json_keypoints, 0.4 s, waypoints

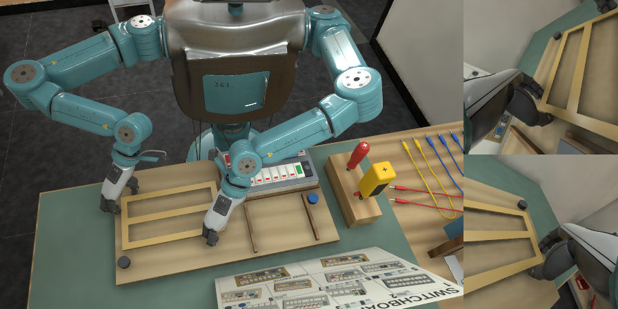R 469 -323 40, 0 0 -100, 72 -70 0, 44, tips 12 18 124, 20 78 125, 5 76 125. L 562 -86 40, 0 0 -100, -83 56 0, 44, tips 12 -17 124, 21 -75 125, 4 -76 125. Camera 842 -78 854, -51 5 -86, 9 100 0
{"right": {"points": [469.2, -322.1, 160.5, 446.4, -300.5, 40.3, 492.4, -344.9, 40.6], "thumb": [12.5, 18.1, 124.1], "index": [20.0, 77.8, 125.4], "middle": [4.6, 76.3, 125.2]}, "left": {"points": [562.0, -85.8, 160.4, 536.0, -67.8, 40.3, 588.8, -103.3, 40.4], "thumb": [11.9, -16.8, 124.1], "index": [20.6, -75.1, 125.2], "middle": [4.0, -75.7, 125.1]}}

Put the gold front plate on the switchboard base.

{"right": {"points": [470.7, -319.6, 166.4, 447.9, -297.6, 46.4, 493.6, -341.8, 46.4], "thumb": [18.3, 16.6, 124.9], "index": [21.5, 75.7, 125.4], "middle": [4.6, 76.4, 125.2]}, "left": {"points": [559.8, -88.5, 165.2, 532.7, -70.3, 45.3, 586.0, -106.5, 45.0], "thumb": [18.9, -17.8, 124.8], "index": [21.6, -77.1, 125.2], "middle": [4.0, -75.9, 125.2]}}
